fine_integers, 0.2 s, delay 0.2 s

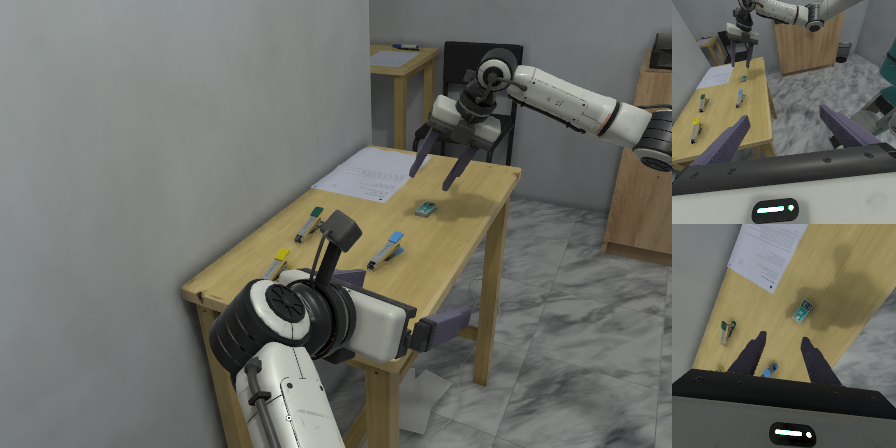R 608 -459 869, 46 -4 -89, -84 -35 -42, 64. L 447 44 954, -9 -89 -45, -99 10 0, 128. Camera 247 520 1343, 45 -75 -49, -87 -49 -5
60773,-45887,86874,-23261,16349,-5988,6354,44744,4402,95429,14537,-16095,8905,12800

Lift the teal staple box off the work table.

62979,-47172,84477,-24814,19066,-5928,6354,44727,4409,95445,14520,-16089,8906,12800
